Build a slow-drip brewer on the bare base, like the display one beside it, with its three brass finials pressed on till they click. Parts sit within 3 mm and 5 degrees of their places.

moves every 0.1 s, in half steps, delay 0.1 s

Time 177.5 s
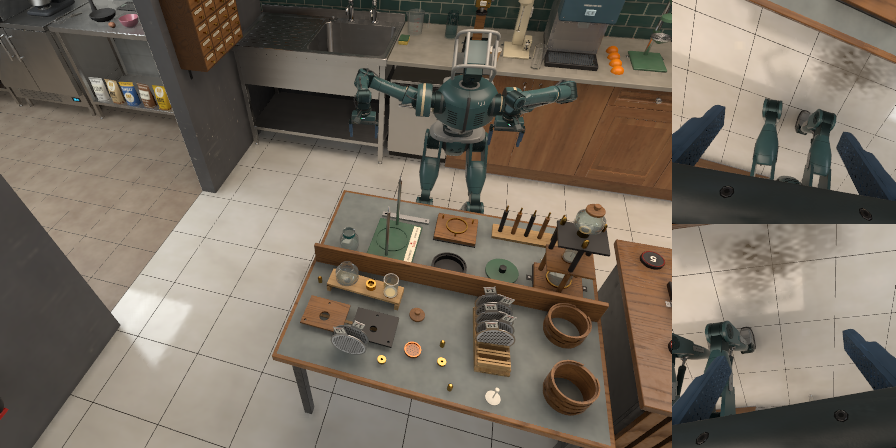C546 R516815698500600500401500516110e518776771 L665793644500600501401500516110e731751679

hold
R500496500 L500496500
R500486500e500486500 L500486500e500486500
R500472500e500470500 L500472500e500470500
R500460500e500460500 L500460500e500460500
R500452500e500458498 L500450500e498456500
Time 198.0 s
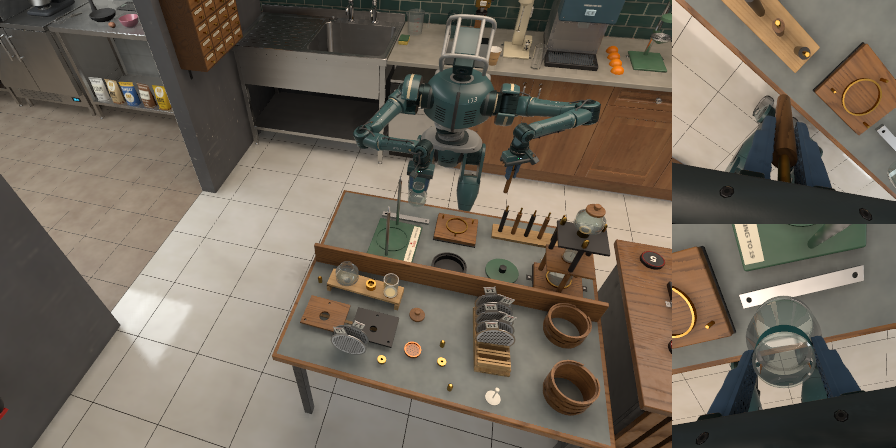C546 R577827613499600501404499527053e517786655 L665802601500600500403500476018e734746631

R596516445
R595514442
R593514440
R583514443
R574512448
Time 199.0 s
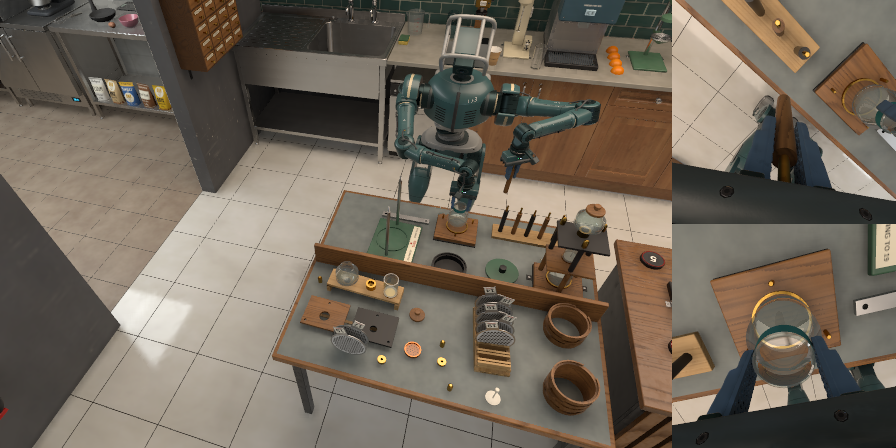C546 R617834589500600500404500528053e559785636 L665802601500600500403500476018e734746631

hold
hold
R502512501
R505524503
R505524503
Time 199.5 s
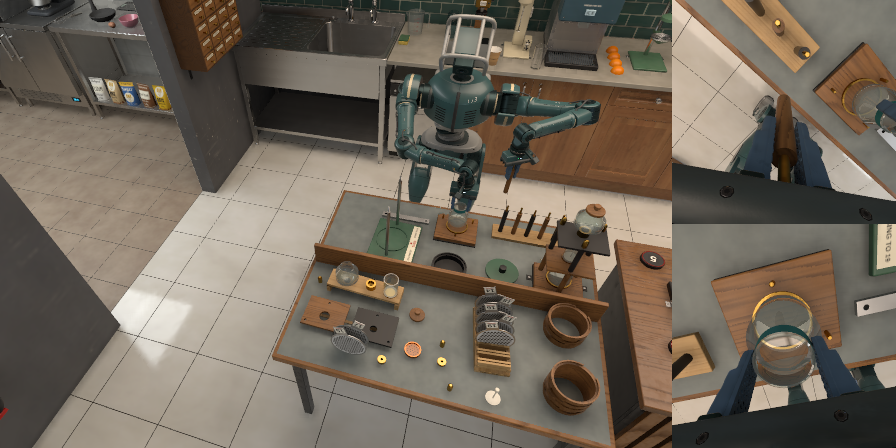C546 R617835589500600500404500528053e559786637 L665802601500600500403500476018e734746631

R503518503
R501510502e501498498
hold
hold
R500498500
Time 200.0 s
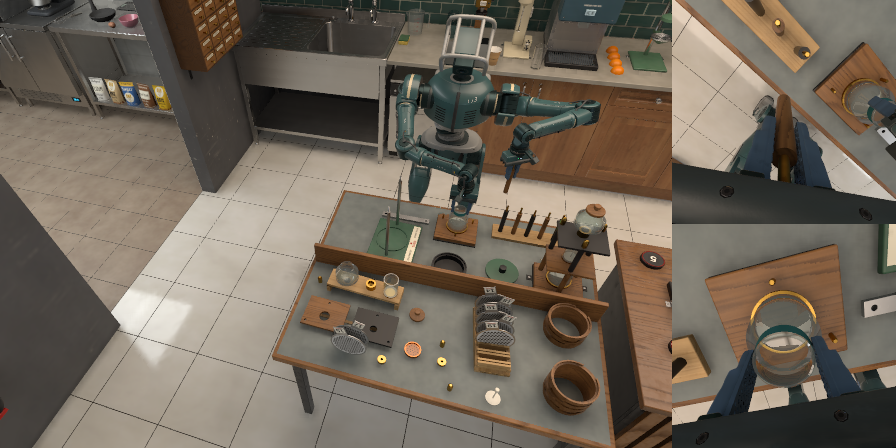C546 R618840589500600500404500528053e560787637 L665802601500600500403500476018e734746631

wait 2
R500508500498500501500
R500516500
R501520502
R501518502
R500512500
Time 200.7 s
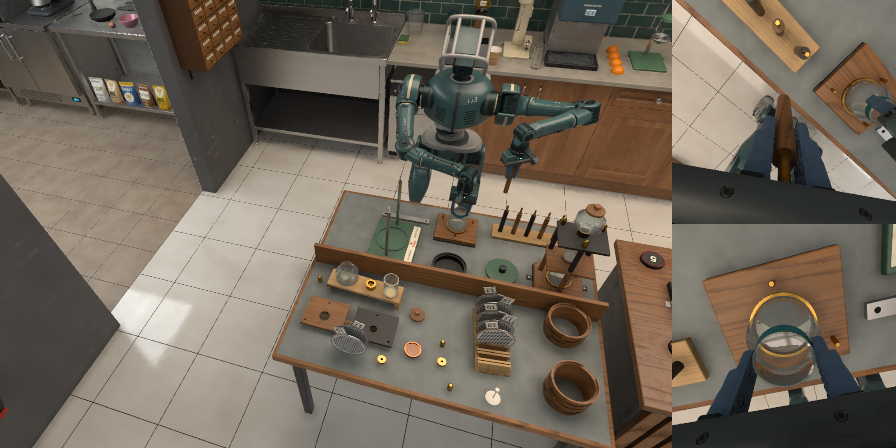C546 R618843589500600499404500528053e560789637 L665802601500600500403500476018e734746631

R500504500
hold
hold
R500506500501500502512
hold
hold
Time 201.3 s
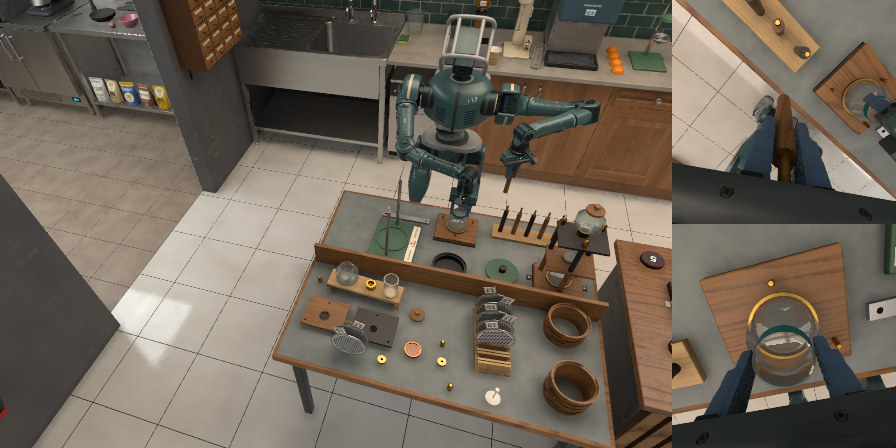C546 R618844589499600499404499528061e560789637 L665802601500600500403500476018e734746631

hold
hold
hold
R500484500
R500456500
R494430506
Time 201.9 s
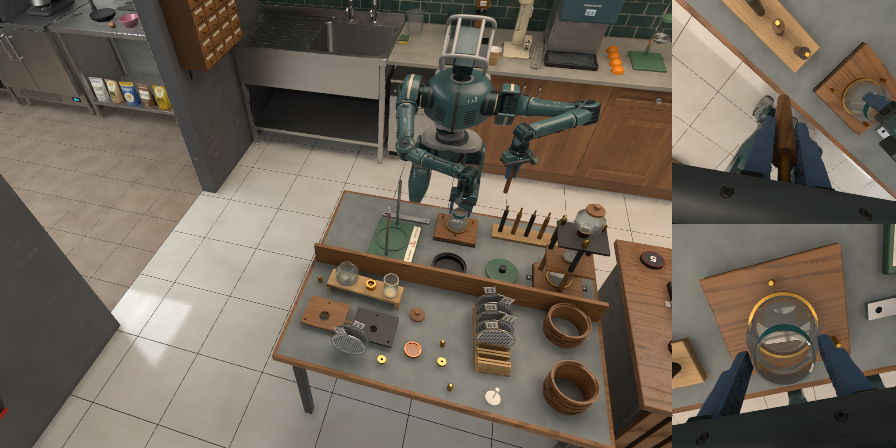C546 R618842589499600499404499528065e561789637 L665802601500600500403500476018e734746631

R484416515
R464424534 L487504491500504500500
R441450554e420484512 L462514478500510500500
R426472567e398478523 L437522465500516500500
R422478572502500499500e397480532 L419530454500520500500
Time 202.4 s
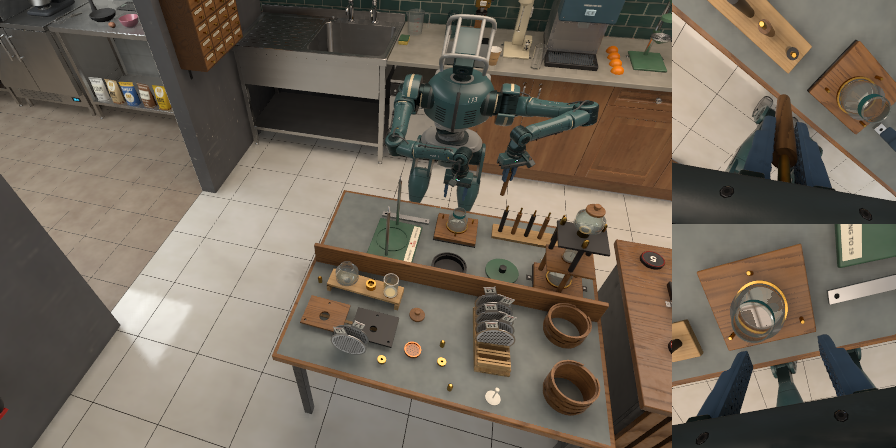C546 R609824598499600499404499528065e549783638 L660804598500600500402500481018e731745628

R424478573e400468537 L413534447498522501500
R424478573502500499500e407472543 L410534446498524501500
R424478572e415484549 L408532447498524501500
R422478572e415476557 L408534447498524501500
R422478572e416468566 L408534447498524501500
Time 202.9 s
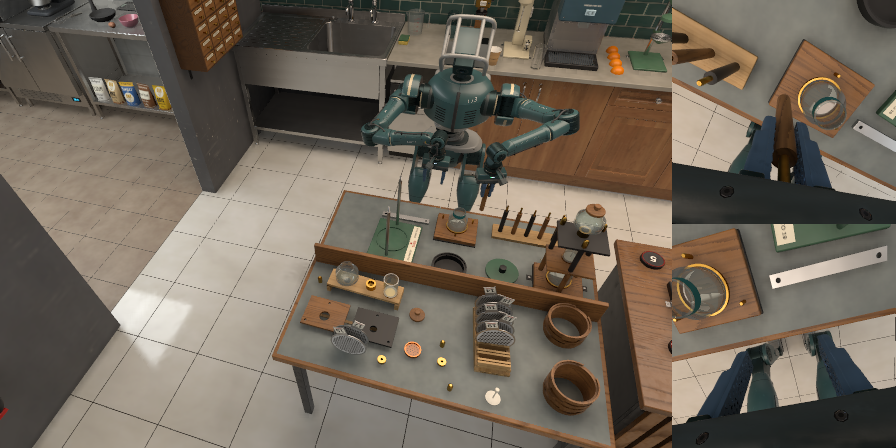C546 R588818617499600498404500528065e523776648 L635813584501600500400501502018e707743612

R424478573e422476572 L409534448498524501500
R424480573504500499500e430484578 L418538452498522501500
R422478572 L433548460498522501500
R427478568 L456548474498518501500
R434480564 L481540487498512501500
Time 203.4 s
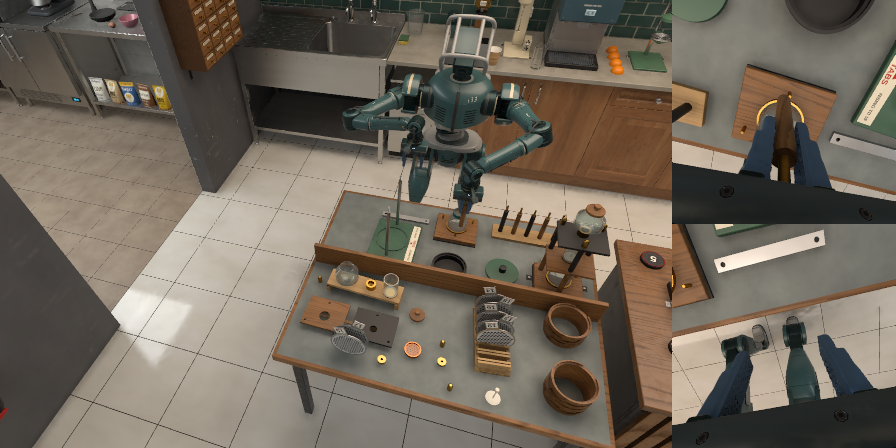C546 R567811637500600499404500528065e502770669 L614825572500600499403501523018e682751604

R447484552 L496526495498508501500
R461490537 L500512500
R477494522
R490498509 L502500499
hold
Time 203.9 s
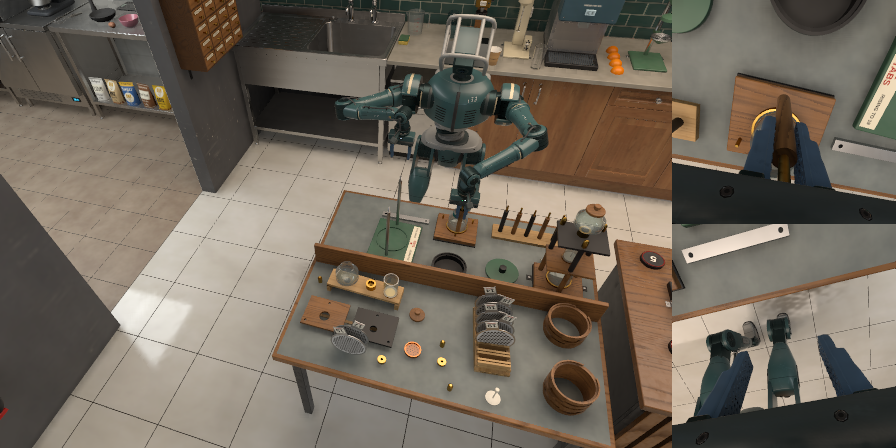C546 R556808647500600500404500528065e494768687 L613829571500600498404501528018e679755603

hold
hold
L499514511
L498526521
L499528523
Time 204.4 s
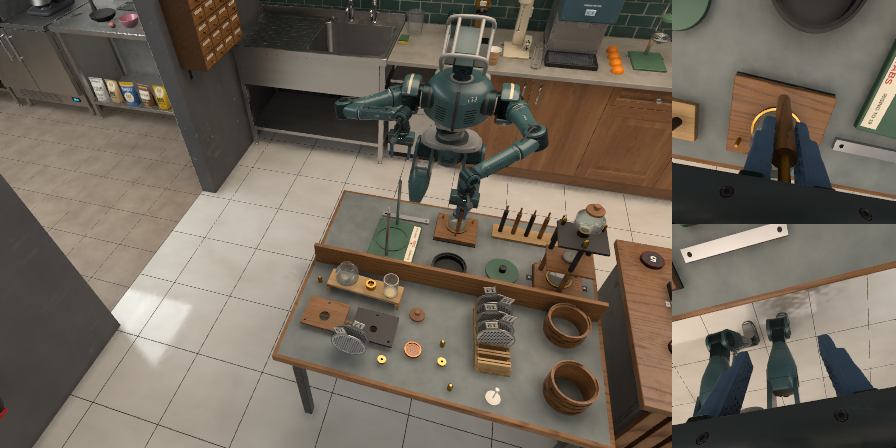C546 R556808647500600500404500528065e494768687 L613831572500600498404501528018e679755603

L500522519
L501512510
hold
L500500500
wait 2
L500506500
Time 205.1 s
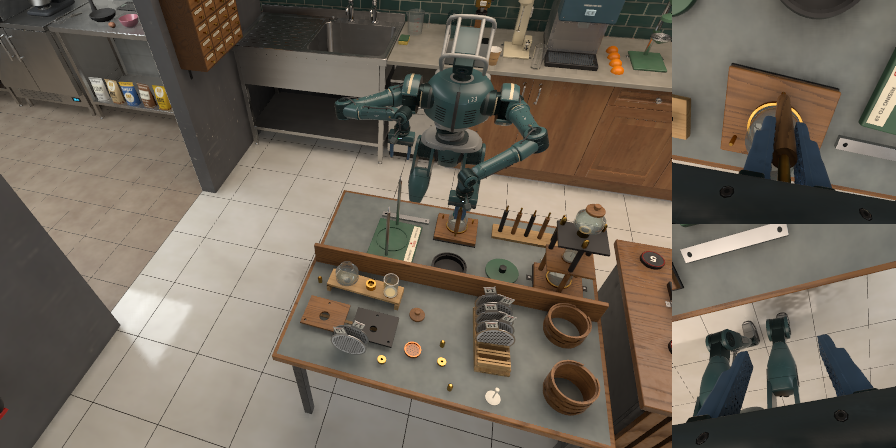C546 R556808647500600500404500528065e494768687 L613835576500600498404501528018e680757603

L499514498
L499522498
L500526500
L500530500
L500528500
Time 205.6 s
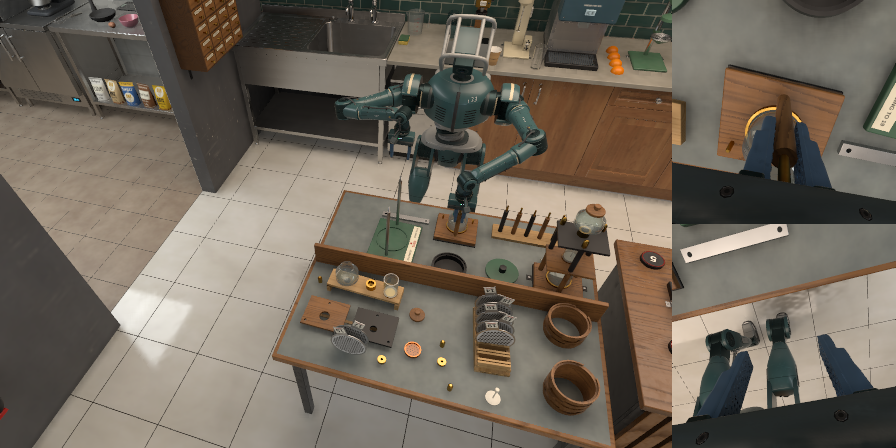C546 R556808647500600500404500528065e494768687 L613840575500600498404501528018e679759602

L500518500
hold
hold
hold
L500506500500500500516
hold
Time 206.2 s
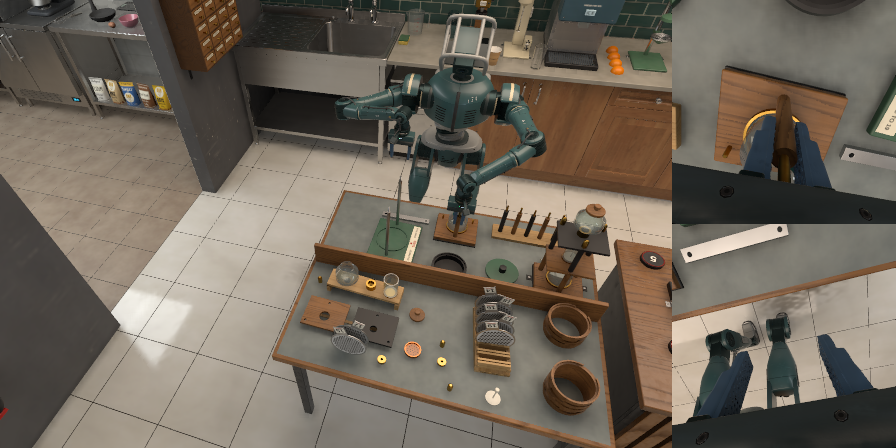C546 R556808647500600500404500528065e494768687 L613843575500600498404501528018e678761602

hold
hold
hold
hold
L500484500
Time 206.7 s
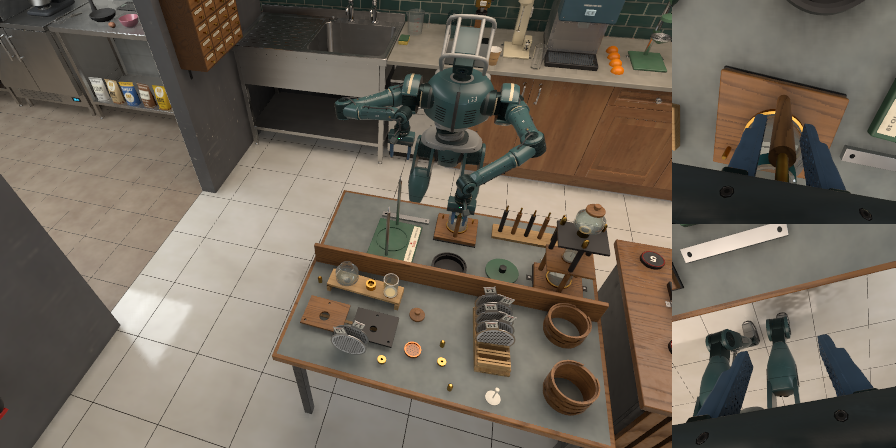C546 R556808647500600500404500528065e494768687 L613844575500600498404501528034e678761602

L500458500
L500432500
L501412502e511450507
L502402501500498500500e511446509
L504398501500496500500e512448511
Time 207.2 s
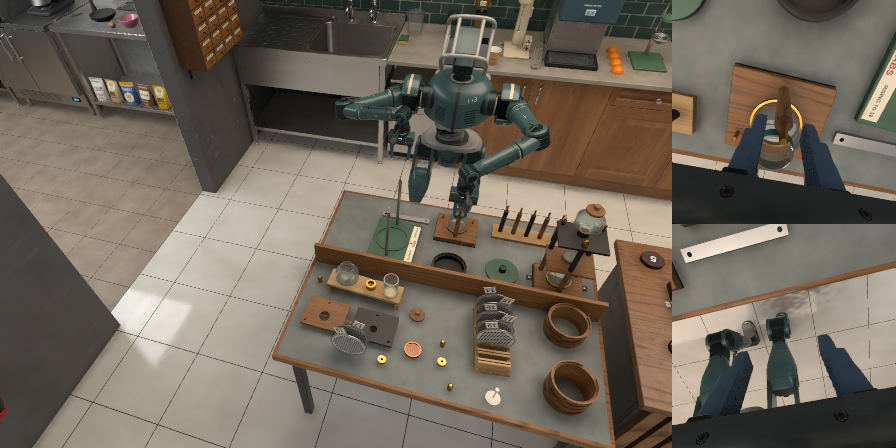C546 R556808647500600500404500528065e494768687 L613827575500600498404501527034e680754603

L524414503502488499503
L557440503502476499500
L583472504500470500500
L595502504501468502500
L598518506502466501500
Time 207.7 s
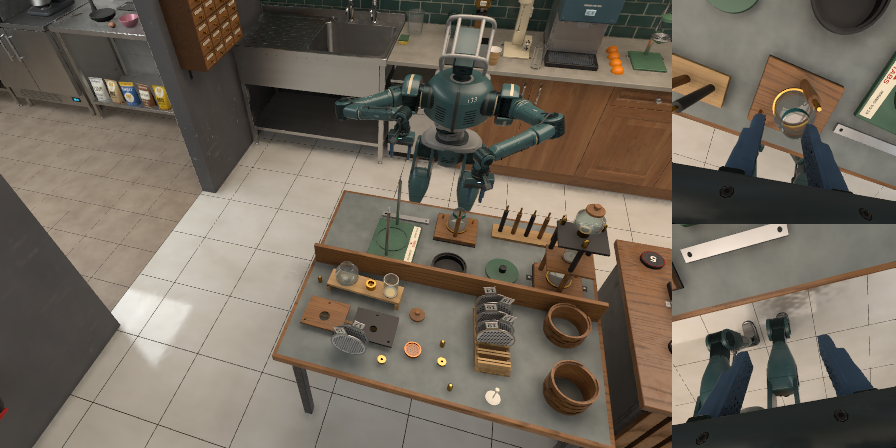C546 R556808647500600500404500528065e494768687 L626811576500600498400501509037e692744607

L600524507502466499500e582506527
L600524505502468499504e579506532
L598524506500468500500
L600524505500468500500
L600522507502468499500
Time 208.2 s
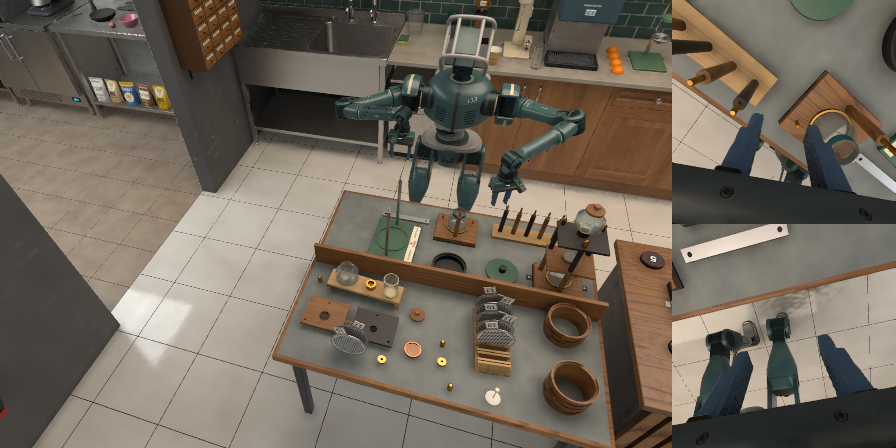C546 R556808647500600500404500528065e494768687 L656818578500600499403500475041e720748617

L594522507502468499503
L583520506500472500500
L566516503500478500500
L547510502502484499500e524506522
L528506502502490499500
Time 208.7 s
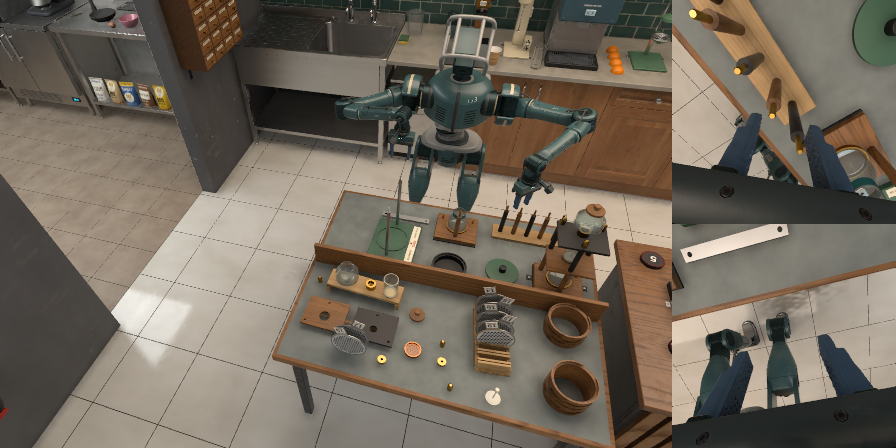C546 R556808647500600500404500528065e494768687 L676822579500600500411500454044e732753626

L513502500
hold
hold
hold
L495520504
L494540506
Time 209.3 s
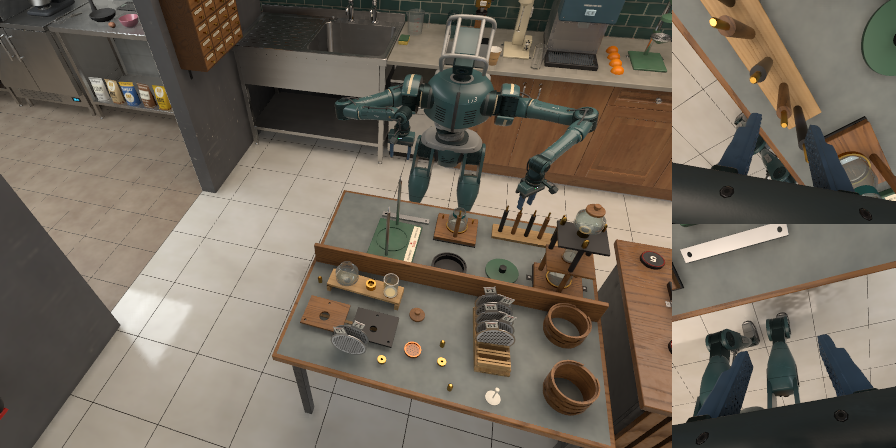C546 R556808647500600500404500528065e494768687 L678823579500600500413500451044e734753628

L495550506
L498552501
L500554500
L502554499
L500552500
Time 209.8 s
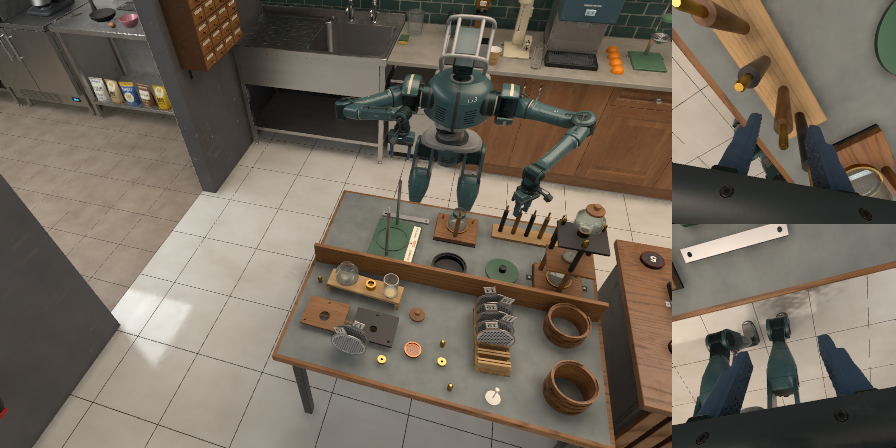C546 R556808647500600500404500528065e494768687 L677836580500600500413500451044e732757626

L500546500498500499500e496522493
L500528500
hold
hold
L500498500500500500460
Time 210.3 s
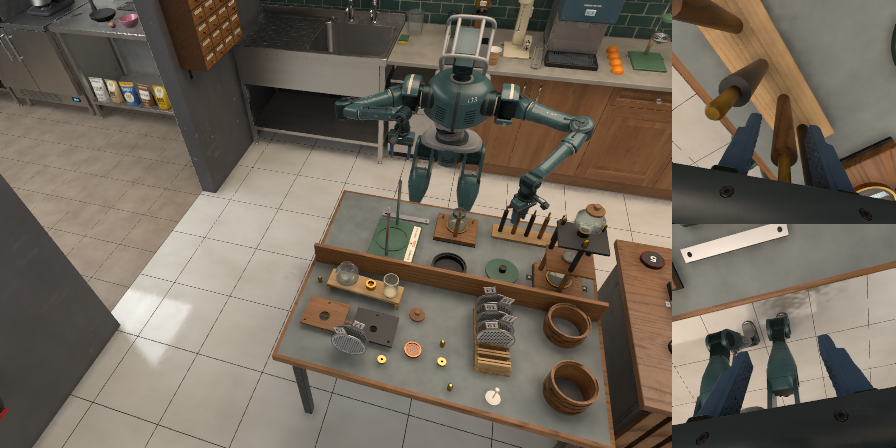C546 R556808647500600500404500528065e494768687 L677845580500600499413500451044e731761624

L500500500500500500460
L500500500500500500460
L500500500500500500466
hold
hold
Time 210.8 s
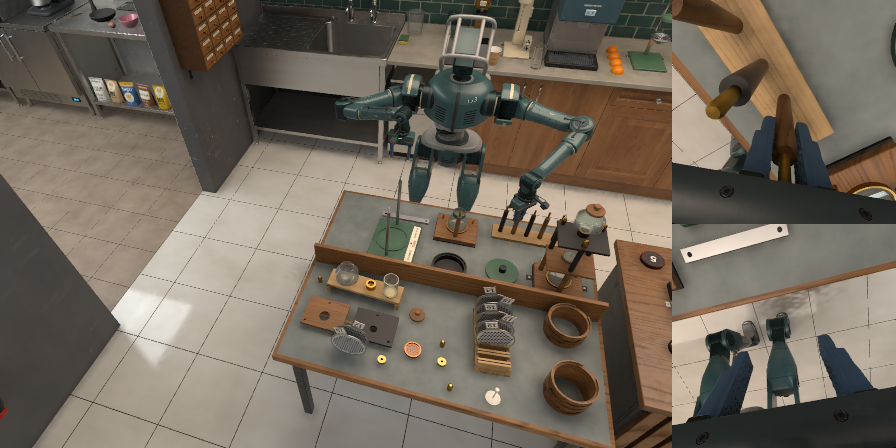C546 R556808647500600500404500528065e494768687 L677845580501600499413500451018e731761624

hold
hold
L500468500
L501436502
L497410509500504500500
L492402521500508500500
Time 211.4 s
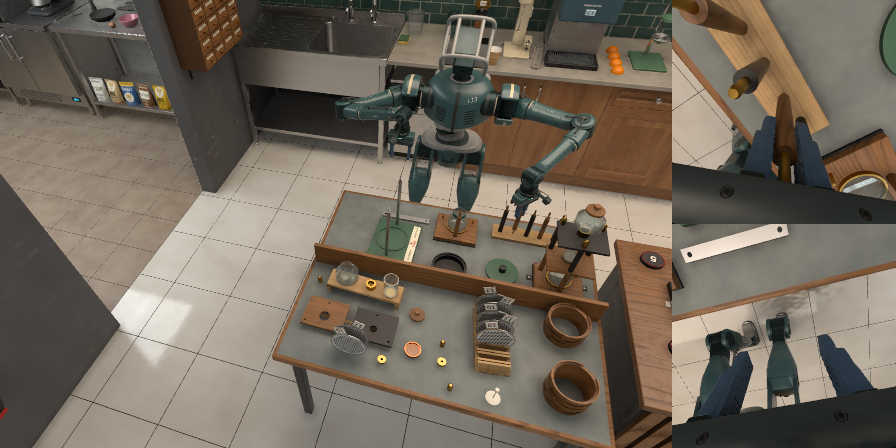C546 R556808647500600500404500528065e494768687 L677836580500600499412500452018e733759626

L481414546502510499500
L470438574502514499500
L464466593500516500500e512490517
L460488600500516500500e508488512
L456498603502518501500
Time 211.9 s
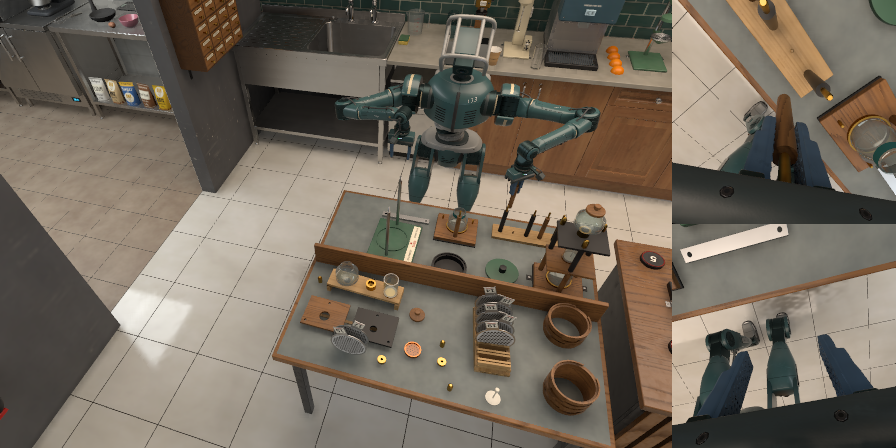C546 R556808647500600500404500528065e494768687 L671819598501600499407500463018e737755631

L454502602502518501500
L446502598500518500500
L436502591500522500500
L419500569502524501500
L403500544502526501500e395460423
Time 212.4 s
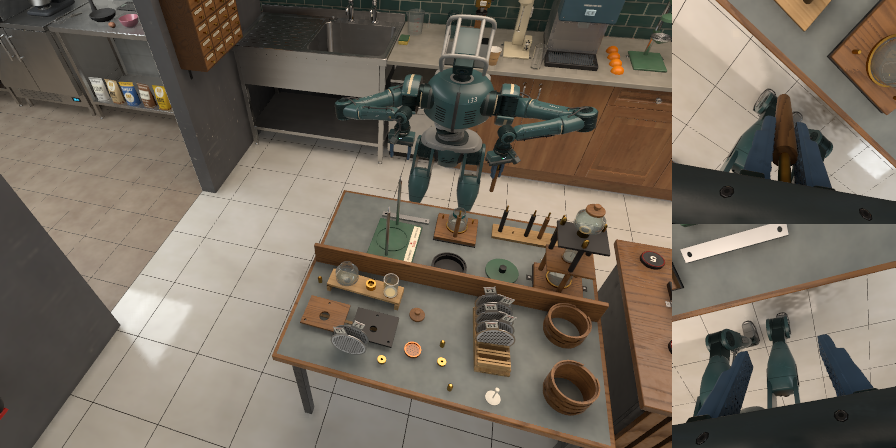C546 R556808647500600500404500528065e494769687 L656818624501600499402501481018e732751627

L394502509501526502500e380468428
L392500477501524502500e386480443
L397500452501522502500
L403500438501518502500
L409502429500516500500
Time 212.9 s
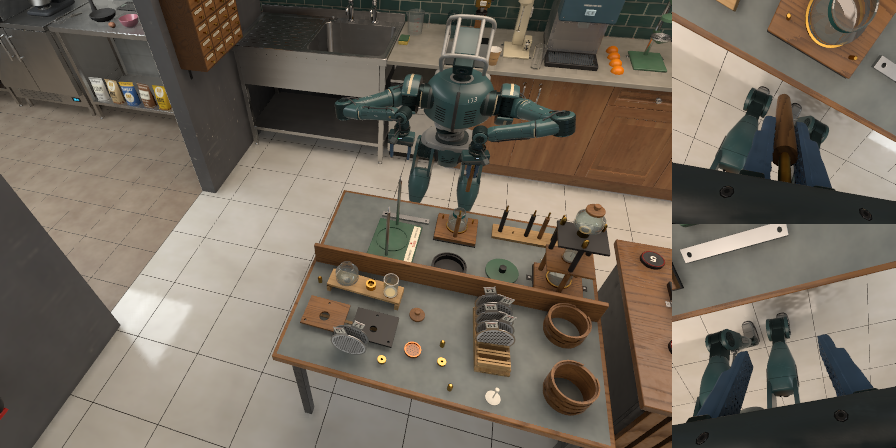C546 R556808647500600500404500528065e494768687 L627819619501600500400501504018e699745608

L411502427498518501500
L413508428498518501500
L418520431499518502500
L438546448501518502500e438530490
L460566466498518501500
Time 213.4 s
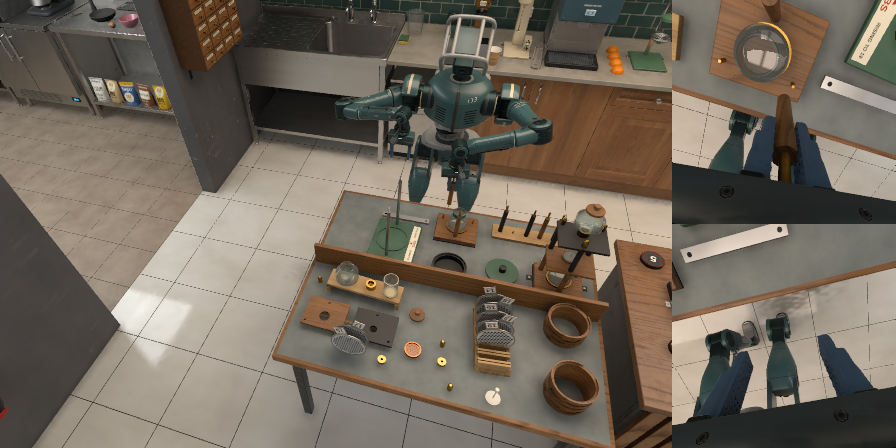C546 R556808647500600500404500528065e494768687 L606822603500600500402500519018e682749604

L482562482498514501500
L494546494500508500500
L499524498
hold
hold
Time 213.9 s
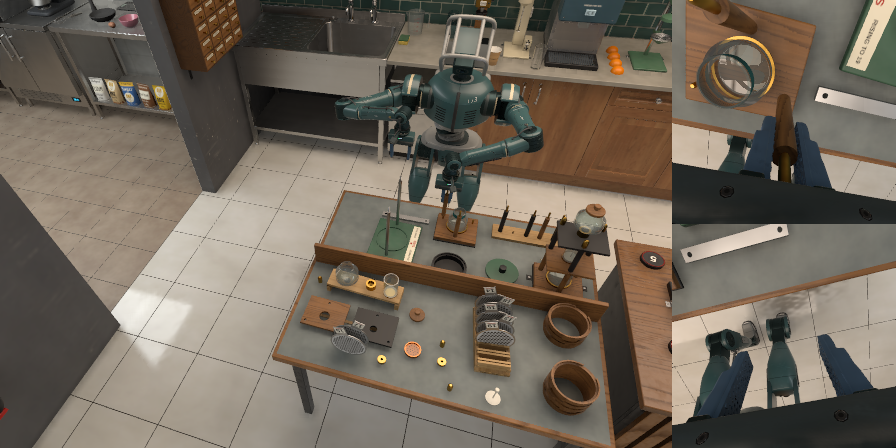C546 R556808647500600500404500528065e494768687 L603834600500600499404500528018e675756603

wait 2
L502504508498500501500
L505508515
L505508517498500501500
L504504513
L502502508
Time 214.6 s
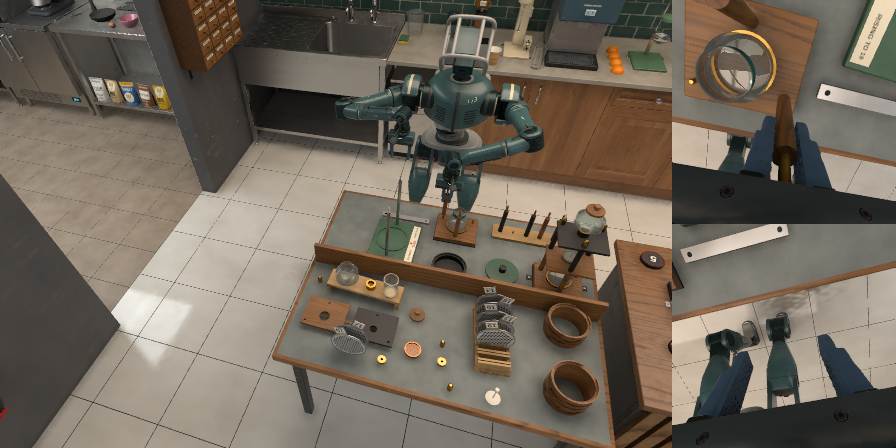C546 R556808647500600500404500528065e494768687 L604835602500600498404501528018e675756603

hold
hold
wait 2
L500506500
L500514500
L500522500
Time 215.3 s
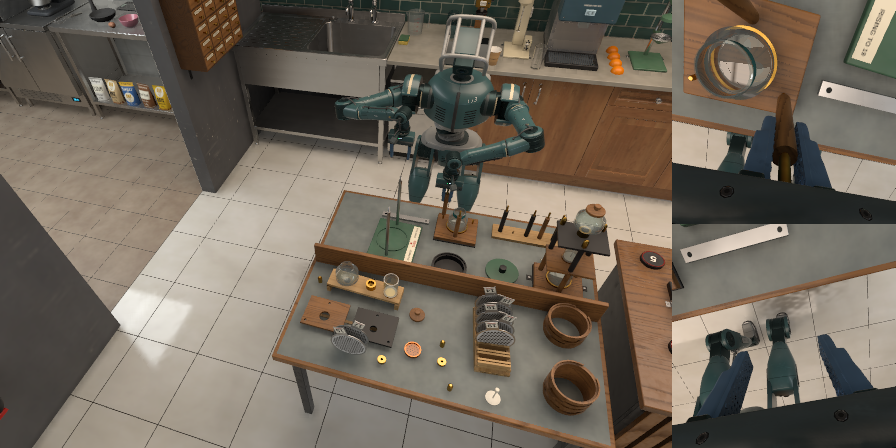C546 R556808647500600500404500528065e494768687 L604836603500600498404500527018e676756603

L500524500
L500528500
L500530500
L500520500
hold
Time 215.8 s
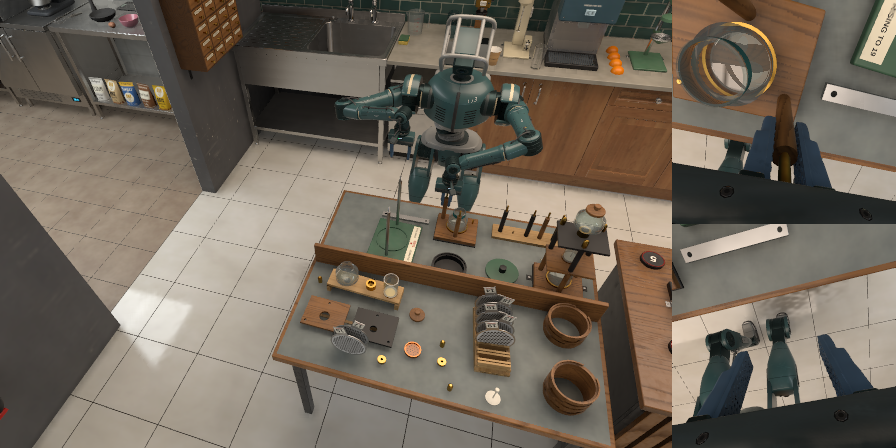C546 R556808647500600500404500528065e494768687 L604843603500600498404500527018e675760602

hold
L500506500500500500516
hold
hold
hold
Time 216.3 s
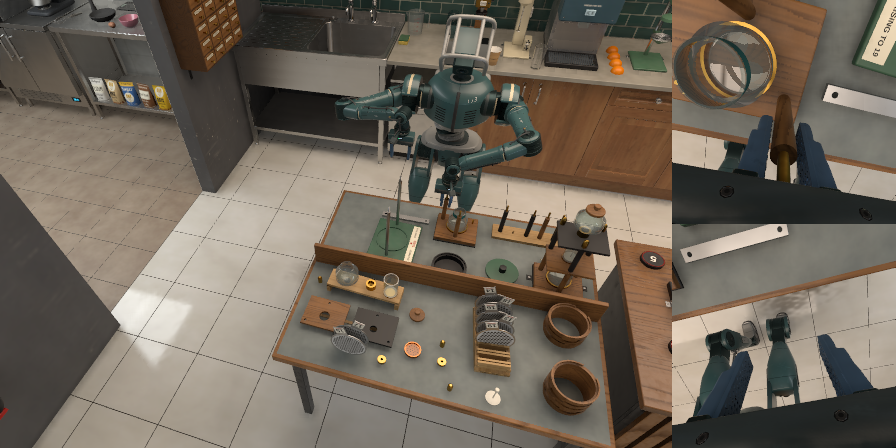C546 R556808647500600500404500528065e494768687 L604843603500600498404501527028e674761602

L500494500
L500470500
L500442500
L500416500
L502400499e511442509
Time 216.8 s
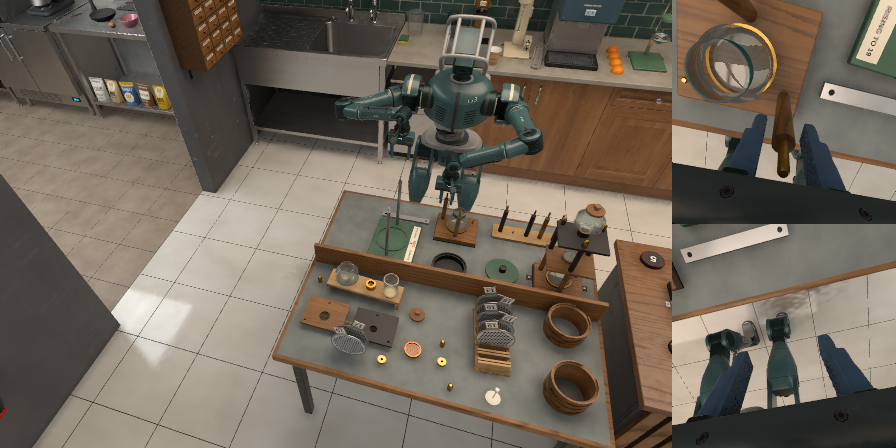C546 R556808647500600500404500528065e494768687 L604837603500600498404500527034e676757603

L506394498500498500500
L515400495500494500500
L546426486502488499500
L576458477502482499503
L596488471500478500500
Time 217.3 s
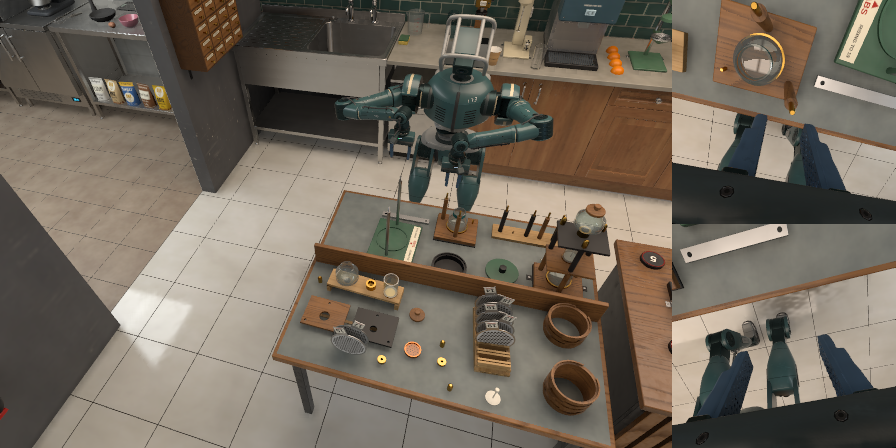C546 R556808647500600500404500528065e494768687 L608812602500600498403500523034e683744605

L599508470500478500500
L601516469502478499500e589508525
L601516469502478499500
L601514469500478500500
L601516469499478498503
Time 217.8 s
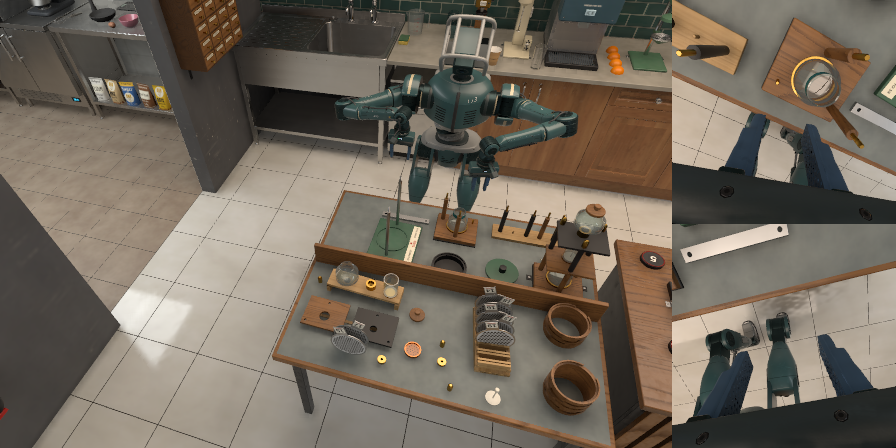C546 R556808647500600500404500528065e494768687 L635812593500600499400500502037e708746611

L601516469501478498500
L601516469502478499500
L599516470500478500500e562520544
L599516470500478500500e553514544
L601514469500478500500
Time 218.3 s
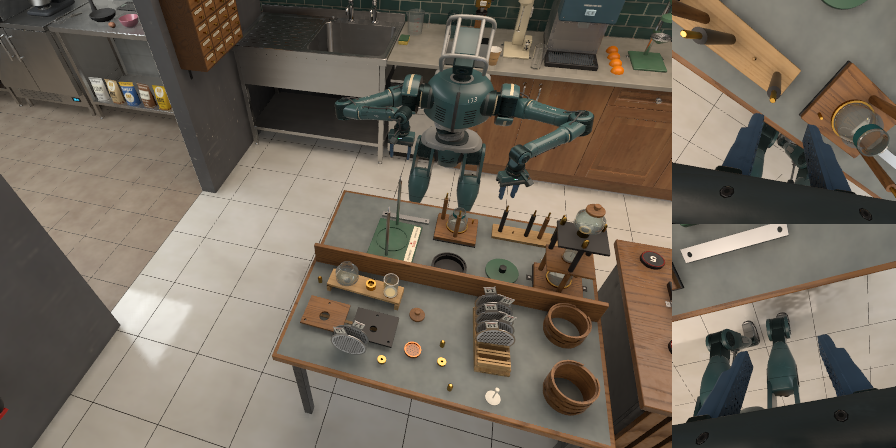C546 R556808647500600500404500528065e494768687 L666817584500600499402500480040e731753625

L601514469500478500503
L601516469501478498500
L599516470501478498500
L592514472500480500500
L580512475500482500500
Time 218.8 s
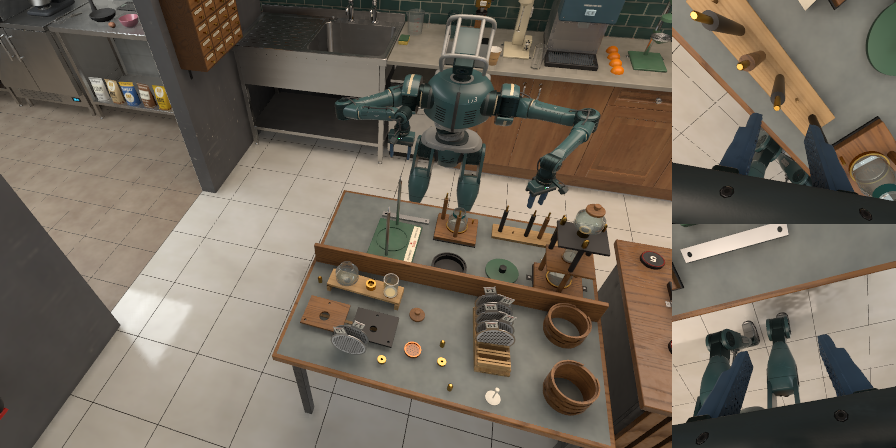C546 R556808647500600500404500528065e494768687 L690821576500600500408500461043e739758633

L559508482500486500500
L540506486500492500500
L520502492499496498500
hold
hold
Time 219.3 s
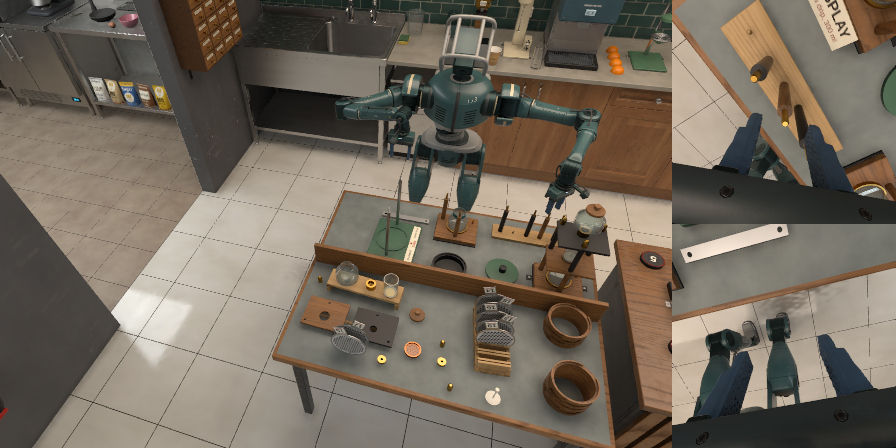C546 R556808647500600500404500528065e494768687 L705823571500600500412500452043e742760637

L498500501
L498504501
L494520502
L493538504e496500495
L495550504
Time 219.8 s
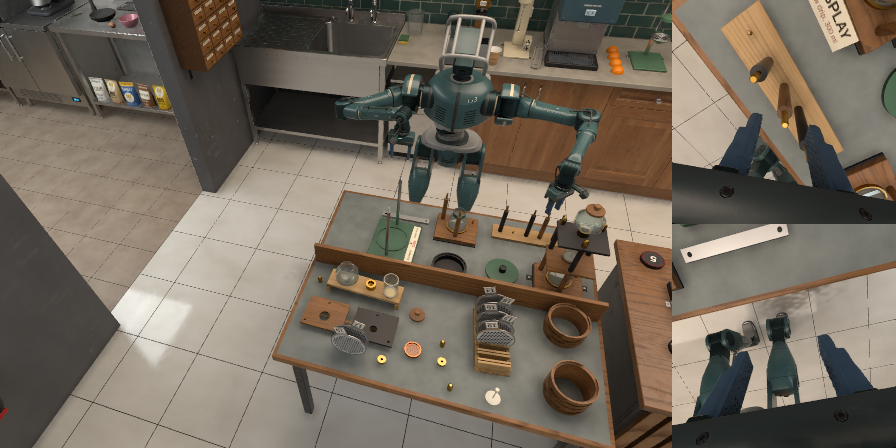C546 R556808647500600500404500528065e494768687 L704824571500600500413500452043e742760636

L498552501
L500554500
L500554500
L500552500
L500546500498500501500
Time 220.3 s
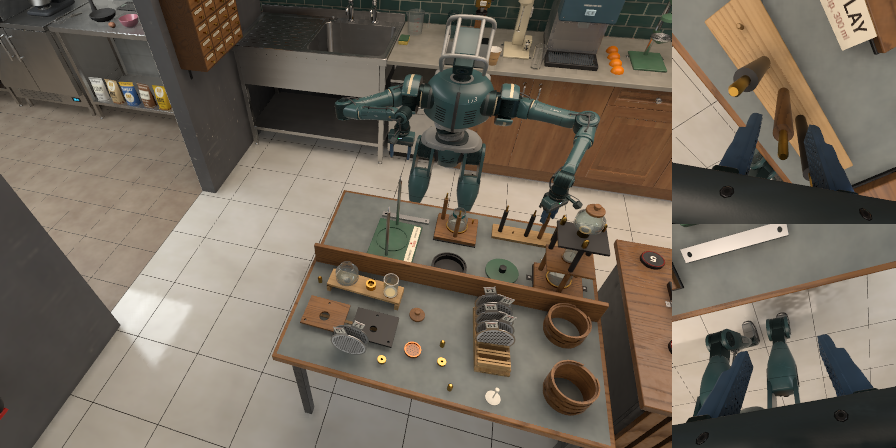C546 R556808647500600500404500528065e494768687 L704840572500600500413500451043e740763634

L500528500
hold
hold
L500500500500500500460
L500500500500500500460
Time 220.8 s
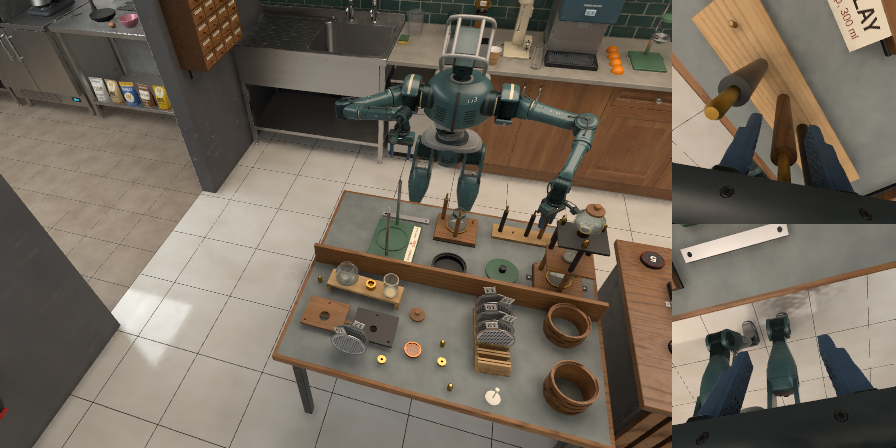C546 R556808647500600500404500528065e494768687 L704845572500600499413500451043e740764633

L500500500500500500462
hold
hold
hold
hold
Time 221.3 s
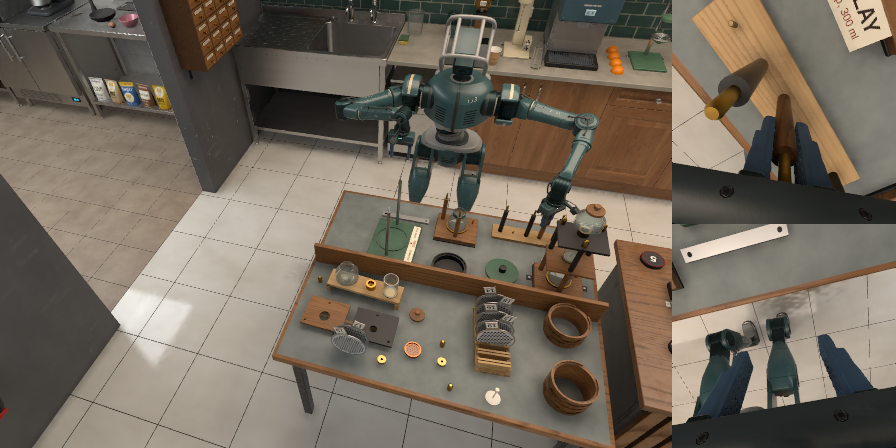C546 R556808647500600500404500528065e494768687 L704845572500600500413500451018e740764633

hold
L500468500
L500434500
L500408500500504500500
L500398500500506500500e505476511
L500390500502508499500
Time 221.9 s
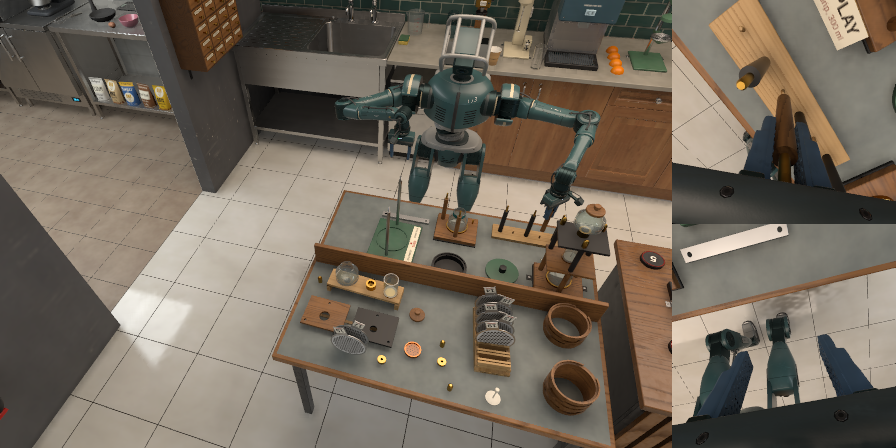C546 R556808647500600500404500528065e494768687 L704830572500600499412499453018e741762636

L500388500502510499500
L495390506500512500500
L487396512500514500500
L465420530500520500500
L440452550502526499500
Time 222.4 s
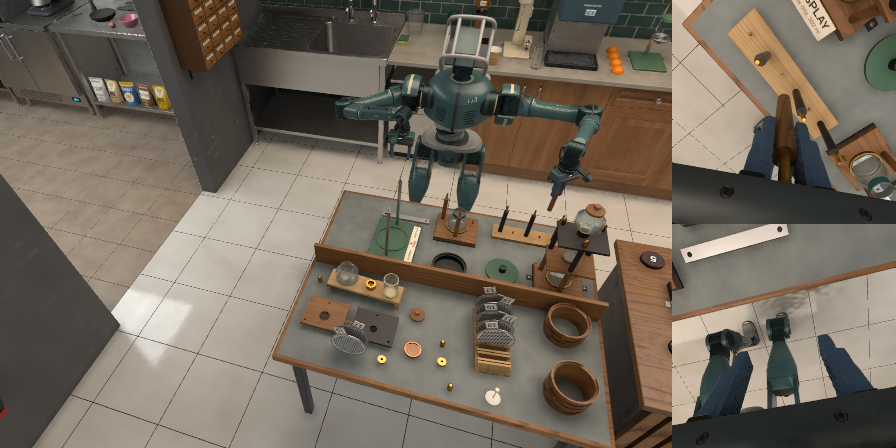C546 R556808647500600500404500528065e494768687 L701801574500600499407499464018e742756638

L427494562502526499500e501494502
L423528563500526500500e501494502
L421550558500524500500
L417558549500524500500
L413560537501524502500
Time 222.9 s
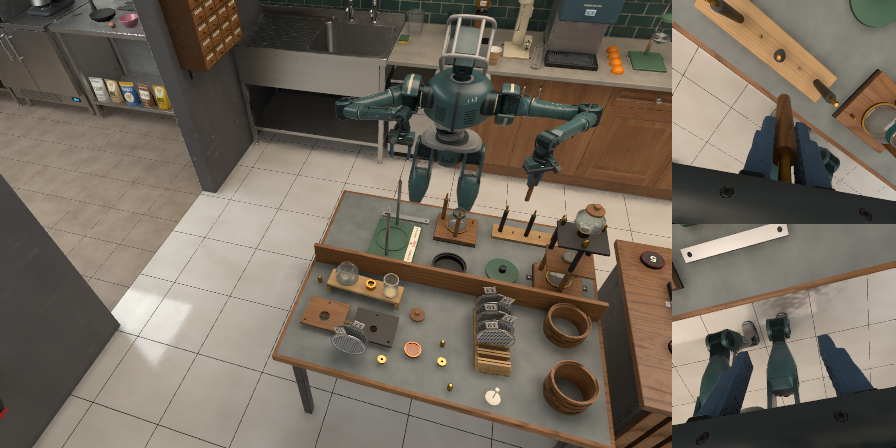C546 R556808647500600500404500528065e494768687 L681804590501600499401501487018e741754637

L410560528501524502500
L406560514501524502500
L404558502500524500500
L405556489500524500500e421494432
L405554483499522502500e416498438
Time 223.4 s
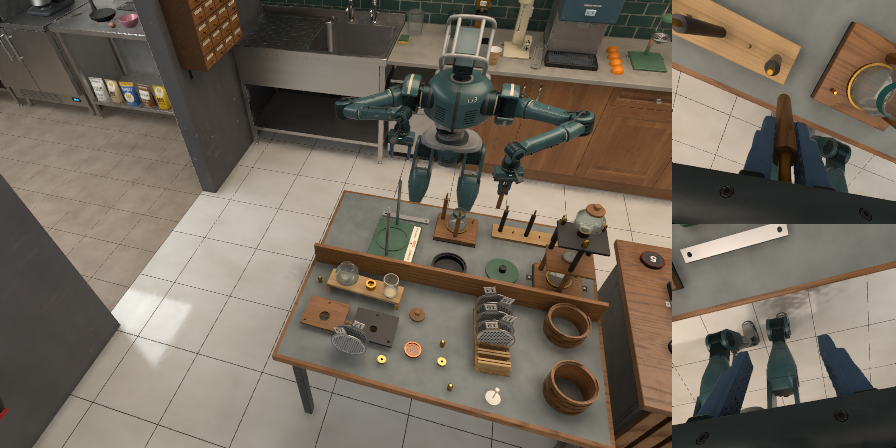C546 R556808647500600500404500528065e494768687 L656821595501600500401501510018e728753622

L411548483499520502500
L422544484500520500500
L441534485500514500500
L461522489498508501500
L482510495499504502500
